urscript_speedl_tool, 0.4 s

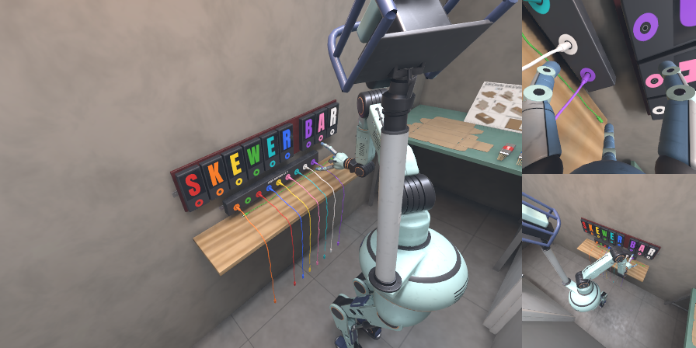R 291 736 1196, -57 17 81, 60 -59 54, 142, tips 0 -82 146, 71 41 146, -71 41 147. Base. Camera 1661, -6 56 83, 99 10 0

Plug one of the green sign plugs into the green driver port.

speedl(in_tool([0.000, 0.067, -0.018, 0.14, -0.37, -0.60]), a=5)
rq_move(0)
set_thumb([0.000, 0.000, 0.000])
set_index([0.000, 0.000, 0.000])
set_middle([0.000, 0.000, 0.000])
set_base([0.000, 0.000, 0.000])
